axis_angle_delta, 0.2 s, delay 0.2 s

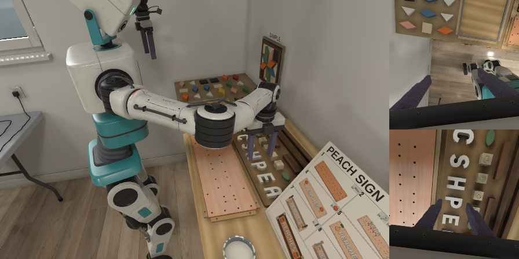R 480 -368 62, -1 0 -100, 96 -29 0, 66. L 290 340 321, 0 0 -100, 0 -100 0, 128. Base. Camera 26 -865 635, 30 77 -56, 91 -42 -8

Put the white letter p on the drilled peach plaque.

right position: -0.1 0.0 -1.0; rotation: 0.76 -0.48 0.44 0.1
left position: 0.0 0.0 0.0; rotation: 0.29 0.91 0.30 0.1
